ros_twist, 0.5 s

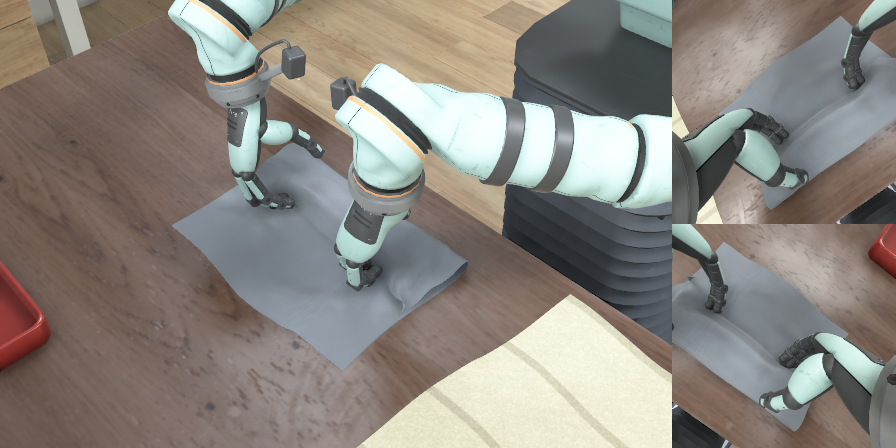R 613 -81 36, -63 22 -74, 76 0 -64, 50, tips 13 8 105, 18 70 105, 4 71 105. L 613 54 33, -62 -22 -75, -77 0 64, 50, tips 13 -8 104, 18 -71 105, 3 -70 105. Base. Camera 1014 500 629, -44 -57 -69, -75 65 -6

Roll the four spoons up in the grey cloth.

right_twist: {linear: {x: -0.017, y: -0.006, z: 0.000}, angular: {x: 0.00, y: 0.02, z: 0.00}}
right_gripper: {position: 0.050}
right_thumb: {thumb_x: 0.000, thumb_y: 0.000, thumb_z: 0.000}
right_index: {index_x: 0.000, index_y: 0.000, index_z: 0.000}
right_middle: {middle_x: 0.000, middle_y: 0.000, middle_z: 0.000}
left_twist: {linear: {x: -0.016, y: 0.004, z: 0.000}, angular: {x: 0.00, y: 0.03, z: 0.00}}
left_gripper: {position: 0.050}
left_thumb: {thumb_x: 0.000, thumb_y: 0.000, thumb_z: 0.000}
left_index: {index_x: 0.000, index_y: 0.000, index_z: 0.000}
left_middle: {middle_x: 0.000, middle_y: 0.000, middle_z: 0.000}
cmd_vel: {linear: {x: 0.000, y: 0.000}, angular: {z: 0.000}}
